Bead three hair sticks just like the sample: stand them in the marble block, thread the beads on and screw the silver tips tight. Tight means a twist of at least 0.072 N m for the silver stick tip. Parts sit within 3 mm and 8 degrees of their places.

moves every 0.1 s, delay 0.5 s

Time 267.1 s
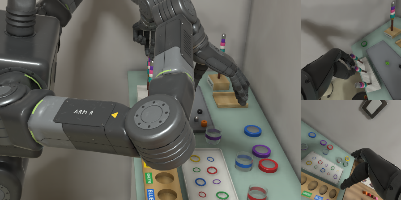C529 R541636497500600500600500508096t515488623i521606624m504606625r487607622l472604602e509612420 L506658606500600500518500402008t515466625i524444626m506442625r490460566l479461560e460598639

L499498499500505500500t501490497i498507498m500505498r500500497
L499498499500515500500r500500497l501499497
L499499500500528500500r500500497
L498499500500542500500
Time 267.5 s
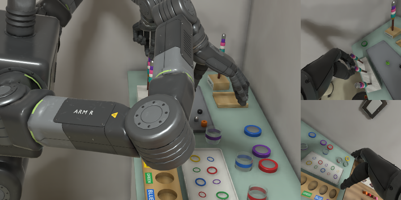C529 R541636497500600500600500508096t515488623i521606624m504606625r487607622l472604602e509612420 L506659606500600500517500402006t515464624i524444626m506442625r490460564l479461558e461598639

L498499500500551499500r500499497l500500498e458527523
L498498500499555499500
L499499500500556500500
L499499500500557500500r499499498l500499498
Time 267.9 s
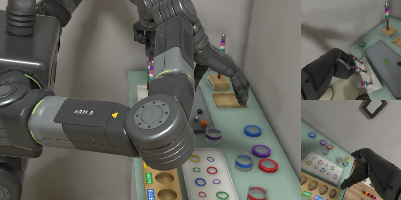C529 R541636497500600500600500508096t515488623i521606624m504606625r487607622l472604602e509612420 L507659606500600500499500400005t515464624i524444626m506442625r490460561l479460555e458600641

L499498500500557499500
L499498500500557499500
L499499500500557499500r500498499l500499499
L500499500499556499500
